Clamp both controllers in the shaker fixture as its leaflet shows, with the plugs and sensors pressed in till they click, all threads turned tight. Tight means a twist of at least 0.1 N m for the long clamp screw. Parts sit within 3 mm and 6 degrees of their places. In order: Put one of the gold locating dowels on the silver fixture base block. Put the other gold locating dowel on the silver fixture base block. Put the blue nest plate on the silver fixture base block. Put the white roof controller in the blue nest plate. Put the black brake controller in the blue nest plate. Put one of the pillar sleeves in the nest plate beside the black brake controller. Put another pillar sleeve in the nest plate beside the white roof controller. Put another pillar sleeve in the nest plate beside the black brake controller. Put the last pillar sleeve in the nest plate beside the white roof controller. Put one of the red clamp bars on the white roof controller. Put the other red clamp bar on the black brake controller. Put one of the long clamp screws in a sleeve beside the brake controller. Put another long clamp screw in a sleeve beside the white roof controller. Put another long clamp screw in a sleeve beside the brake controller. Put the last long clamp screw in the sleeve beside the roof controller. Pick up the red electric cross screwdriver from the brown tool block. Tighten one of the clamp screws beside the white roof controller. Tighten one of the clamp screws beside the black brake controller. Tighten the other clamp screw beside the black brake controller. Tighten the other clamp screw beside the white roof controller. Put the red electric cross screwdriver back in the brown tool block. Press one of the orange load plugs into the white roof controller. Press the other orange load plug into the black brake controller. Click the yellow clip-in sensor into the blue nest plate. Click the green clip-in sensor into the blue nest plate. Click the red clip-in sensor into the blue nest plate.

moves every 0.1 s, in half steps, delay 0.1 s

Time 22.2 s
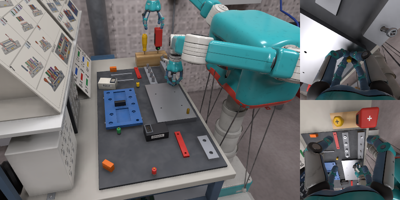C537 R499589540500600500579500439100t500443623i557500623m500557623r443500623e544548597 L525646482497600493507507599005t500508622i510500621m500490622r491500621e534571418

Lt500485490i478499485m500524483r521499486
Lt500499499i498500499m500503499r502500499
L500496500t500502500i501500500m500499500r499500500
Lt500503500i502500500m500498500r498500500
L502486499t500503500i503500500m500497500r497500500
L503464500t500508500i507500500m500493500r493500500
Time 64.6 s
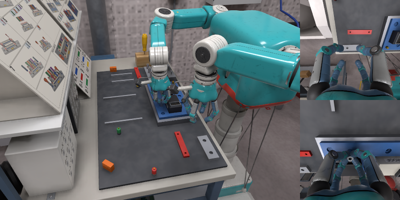C537 R507638435506600503555494583010t500491622i509500621m500514622r487500622e511574505 L533609376500600500418500557044t500529623i528500623m500472623r472500623e589552330

Rt499505497i492504496m496476484r523504485
Rt499503499i496502498m498487493r512502494
Rt500500501i499500500m500499500r500500501
R500500500t500498500i502500500m500501500r499500500
Rt500497500i503500500m500502500r498500500
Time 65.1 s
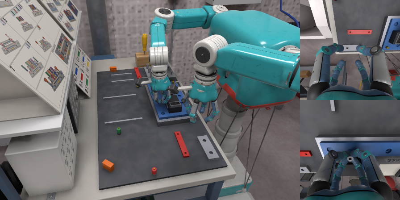C537 R507638435506600503555494583011t500491622i510500622m500515623r486500623e511574505 L533609376500600500418500557044t500529623i528500623m500472623r472500623e589552330

R500498500t500496499i504500500m500503499r497500499
R497496500t500492501i508500501m500507500r493500500
R497494500t500492501i509500501m500507500r492500500
R499494498t500493501m500504500r496500500
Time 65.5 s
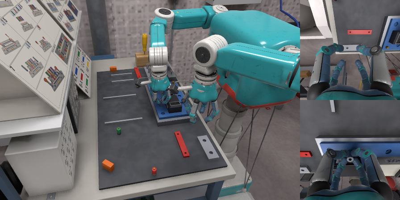C537 R506638435506600503555494583019t500486622i514500622m500519623r482500623e511574505 L533609376500600500418500557044t500529623i528500623m500472623r472500623e589552330

R500490500i505500501m500501500r499500500
R500486500m500499500
R501474502t500499500
R501458502
